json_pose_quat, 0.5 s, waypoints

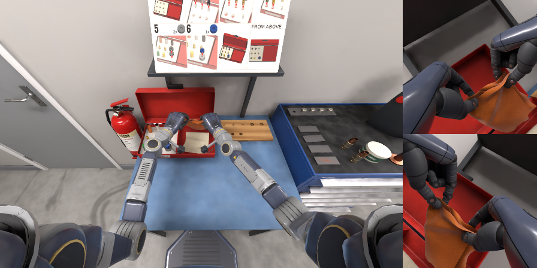R 641 -4 1001, 68 35 -64, 57 30 77, 0, tips 16 41 125, 16 56 126, 6 45 63, -10 43 56, -22 42 51. L 631 74 1017, 68 -35 -64, -57 29 -77, 0, tips 16 -40 124, 16 -55 125, 6 -44 67, -10 -42 60, -21 -41 54. Base. Head 0 52. Camera 109 0 1572, 61 0 -79, 0 -100 0
{"right": {"position": [0.641, -0.004, 1.001], "rotation": [0.222, 0.471, 0.774, 0.361], "gripper": 0.000, "thumb": [0.016, 0.041, 0.125], "index": [0.016, 0.056, 0.126], "middle": [0.006, 0.045, 0.063], "ring": [-0.010, 0.043, 0.056], "little": [-0.022, 0.042, 0.051]}, "left": {"position": [0.631, 0.074, 1.017], "rotation": [0.221, -0.475, 0.772, -0.361], "gripper": 0.000, "thumb": [0.016, -0.040, 0.124], "index": [0.016, -0.055, 0.125], "middle": [0.006, -0.044, 0.067], "ring": [-0.010, -0.042, 0.060], "little": [-0.021, -0.041, 0.054]}, "base": [0.000, 0.000, 0.000], "head": [-0.001, 0.907]}

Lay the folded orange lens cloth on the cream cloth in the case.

{"right": {"position": [0.602, -0.003, 0.934], "rotation": [0.174, 0.491, 0.805, 0.285], "thumb": [0.015, 0.053, 0.120], "index": [0.018, 0.042, 0.121], "middle": [0.006, 0.044, 0.063]}, "left": {"position": [0.583, 0.075, 0.941], "rotation": [0.175, -0.495, 0.802, -0.285], "thumb": [0.016, -0.044, 0.123], "index": [0.017, -0.052, 0.124], "little": [-0.021, -0.040, 0.054]}}
